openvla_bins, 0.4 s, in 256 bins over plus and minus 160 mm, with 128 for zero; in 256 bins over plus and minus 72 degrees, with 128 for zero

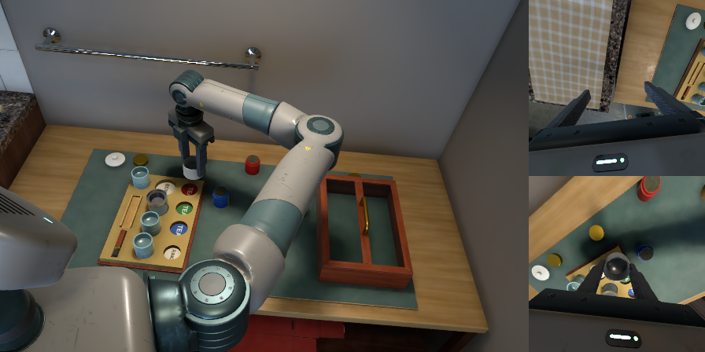R -197 -30 1234, -7 68 73, 72 54 -44, 56. L -732 -63 989, -8 68 73, 96 -14 24, 128. Base. Camera 1015, 8 -68 -73

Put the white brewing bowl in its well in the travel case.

80 139 134 127 135 136 92 127 128 128 128 128 128 255 128 128 128
